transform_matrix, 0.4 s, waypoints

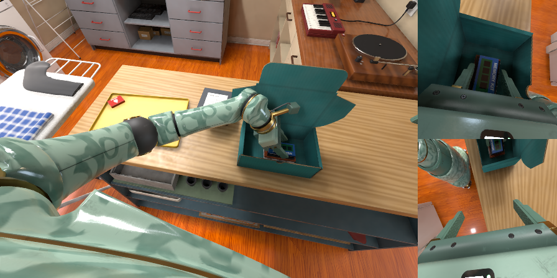R 475 -312 1086, -5 22 -97, 98 20 0, 110. L 503 -80 886, 13 -65 -75, -98 -19 0, 56. Base. Head 22 56. Camera 125 27 1384, 52 21 -83, 38 -93 0
right matrix: -0.191 0.980 -0.048 0.475 0.956 0.197 0.218 -0.312 0.223 -0.004 -0.975 1.086; gripper: 0.110
left matrix: 0.143 -0.981 0.128 0.503 -0.739 -0.192 -0.645 -0.080 0.658 -0.003 -0.753 0.886; gripper: 0.056
base: 0.000 0.000 0.000
head: 0.386 0.971

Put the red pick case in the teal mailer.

right matrix: -0.192 0.980 -0.047 0.475 0.956 0.197 0.218 -0.312 0.223 -0.003 -0.975 1.086
left matrix: 0.143 -0.981 0.130 0.499 -0.740 -0.193 -0.645 -0.078 0.658 -0.004 -0.753 0.917
